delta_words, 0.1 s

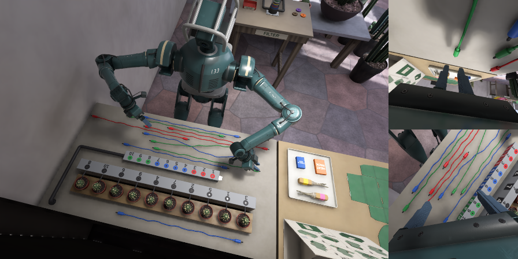R -214 918 575, 38 92 -4, 60 -28 -75, 110. L 408 1051 373, 69 71 -16, 21 1 98, 22. Base. Camera 1919, 5 87 49, 100 -6 0

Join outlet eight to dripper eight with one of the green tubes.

R right 22 down 7 near 9 tipaway 2 ccw 1 tipleft 6 L up 1 B500500500
